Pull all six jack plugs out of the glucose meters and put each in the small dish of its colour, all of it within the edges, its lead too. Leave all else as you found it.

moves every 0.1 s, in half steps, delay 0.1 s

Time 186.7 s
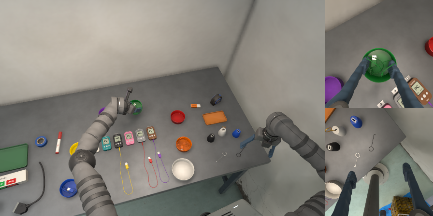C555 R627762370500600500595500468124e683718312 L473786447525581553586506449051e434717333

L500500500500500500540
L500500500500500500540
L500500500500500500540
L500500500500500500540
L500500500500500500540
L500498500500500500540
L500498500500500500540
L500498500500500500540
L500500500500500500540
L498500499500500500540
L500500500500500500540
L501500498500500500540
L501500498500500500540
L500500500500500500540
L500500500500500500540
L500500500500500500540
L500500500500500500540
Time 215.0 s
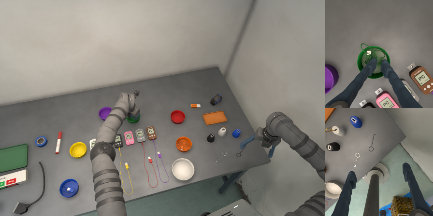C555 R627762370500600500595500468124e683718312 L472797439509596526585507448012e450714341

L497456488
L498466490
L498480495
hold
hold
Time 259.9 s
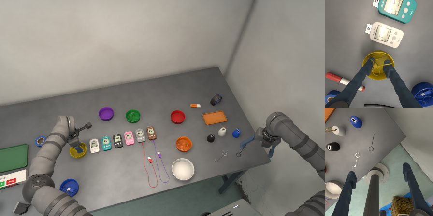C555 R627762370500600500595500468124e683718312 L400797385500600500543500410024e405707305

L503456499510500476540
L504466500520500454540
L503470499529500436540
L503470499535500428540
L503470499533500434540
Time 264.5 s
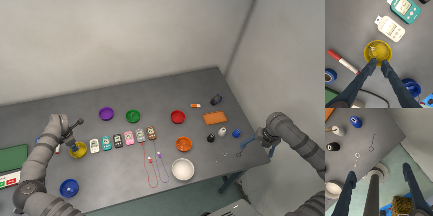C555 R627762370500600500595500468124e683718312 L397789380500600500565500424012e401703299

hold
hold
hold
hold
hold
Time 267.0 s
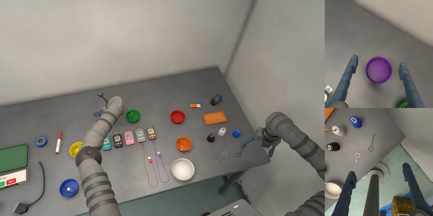C555 R627762370500600500595500468124e682718312 L426788445453576545570502571110e440717337

hold
hold
L500518500
L500536500
L500560500
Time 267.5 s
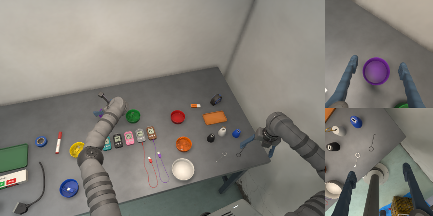C555 R627762370500600500595500468124e683718312 L426790446452574547570500572110e442719337

L498572499
L498566499
L500552500500500500473
L500530500
hold
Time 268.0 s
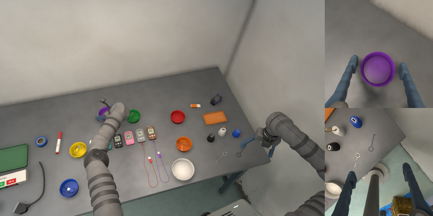C555 R627762370500600500595500468124e683718312 L426802446452574546569500572110e446727338

hold
hold
hold
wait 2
L500476500
L502452496
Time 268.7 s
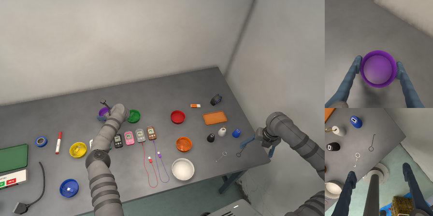C555 R627762370500600500595500468124e683718312 L426804446452574546569500572089e446727338

L511434479
L524434454
L539454425
L546476407
L551494396
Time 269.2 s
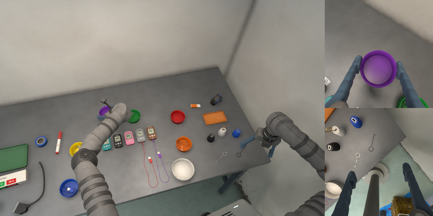C555 R627762370500600500595500468124e683718312 L430792438452574547570500572089e436717334

L553500392e451464468
L555502391
L555502391
L555502393
L553502392
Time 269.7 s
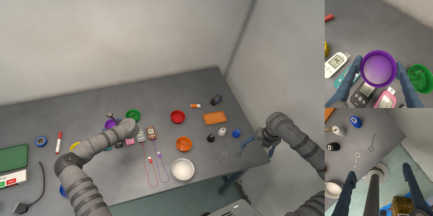C555 R627762370500600500595500468124e683718312 L443792413452574547570499572089e423709326

L555502393
L555502393e497468497
L555500393e510454507
L555500393e522444514
L555500393e531446520
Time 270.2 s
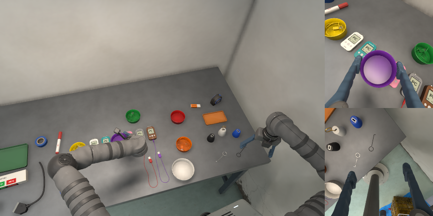C555 R627762370500600500595500468124e683718312 L454792393452574547570499572089e421705324

L552506394e539452525
L546524407e550464535
L537546423e561480541
L525558452e559496540
L513558475e548508531
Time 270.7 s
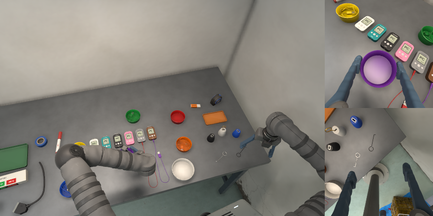C555 R627762370500600500595500468124e683718312 L463796373452574547570500572089e429696330

L504544491e531510520
L501530498e517508512
hold
L502506501500500500521
L500502500
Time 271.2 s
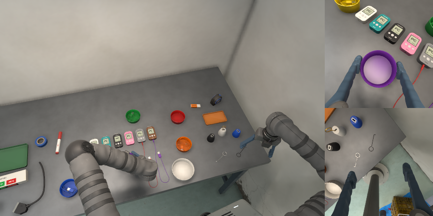C555 R627762370500600500595500468124e683718312 L464804371452574546569500572089e436697334

hold
hold
hold
hold
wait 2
L500496500
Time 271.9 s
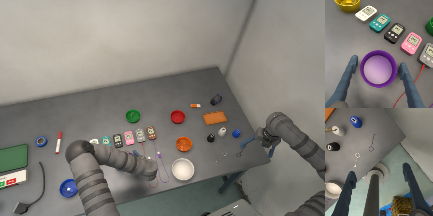C555 R627762370500600500595500468124e683718312 L464804371452574546569500572110e436697335

L500480500
L500460500
L502434501
L502420501
L499424502
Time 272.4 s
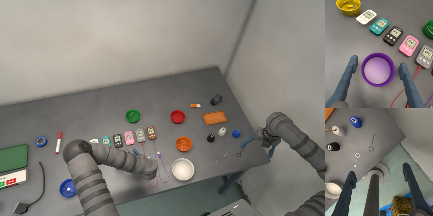C555 R627762370500600500595500468124e683718312 L464798371452574546569500572110e435693333

L498440499
L500466500
hold
L500496500
hold
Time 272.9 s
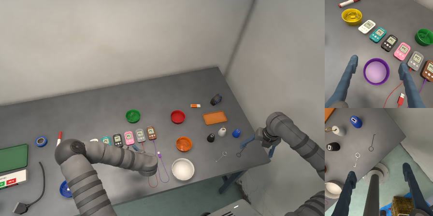C555 R627762370500600500595500468124e683718312 L464787371452574546569500572110e433685329

hold
L522496516487508494460
L546492535472516488460e501490498
L577490559456526481460e506494502
L599492573447534475460
L611500580444540469460
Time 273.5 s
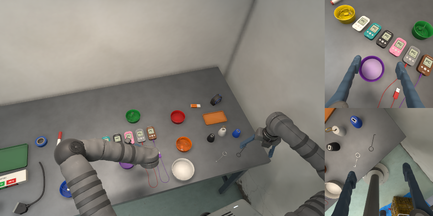C555 R627762370500600500595500468124e683718312 L471786376458582539574506567081e433684329

L617510583444542463460
L614532579447544460460
L606550573454542461469
L583556560466534468500
L562550544476524475500
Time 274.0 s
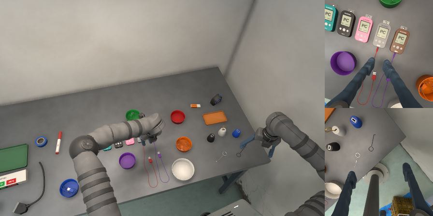C555 R627762370500600500595500468124e682718312 L496791394491599507593506536015e445696339

L535532524487514484500
hold
hold
L500502500
hold
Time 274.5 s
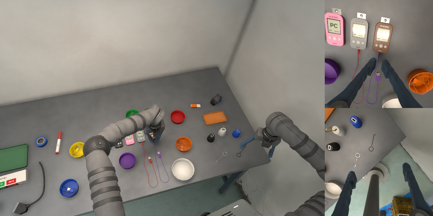C555 R627762370500600500595500468124e683718312 L502796399500600499596500527015e449702341

hold
hold
L499526502
L499548502
L497560501
L499552502
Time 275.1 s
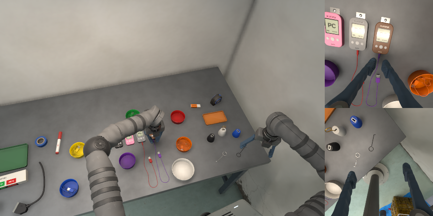C555 R627762370500600500595500468124e683718312 L502799399500600500596500527015e449704341

L500536500
L500524500502500501484
L500512500
hold
hold
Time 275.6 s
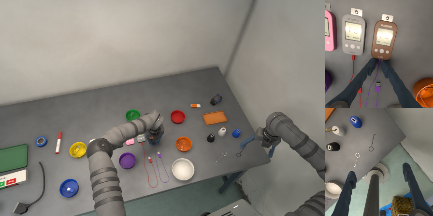C555 R627762370500600500595500468124e683718312 L502807399500600500596500527015e450709342

hold
hold
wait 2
L502502494
L504500486
L508500477
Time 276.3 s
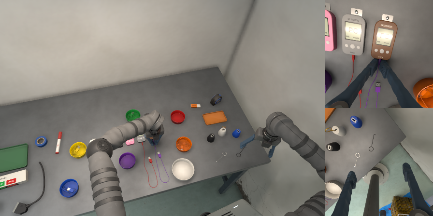C555 R627762370500600500595500468124e683718312 L502807399500600501596500527004e450709342

L509496469
L512484462498498499500
L511464459498494499500
L514422458498486499500
L512382462500476500500
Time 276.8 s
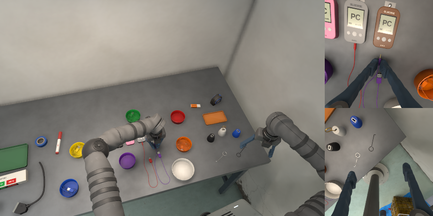C555 R627762370500600500595500468124e683718312 L504802391500600500595500530004e446704340

L511354470500468500500
L509346473497464501500
L507342479497460501500
L506340485497456501500
L505340489497452501500
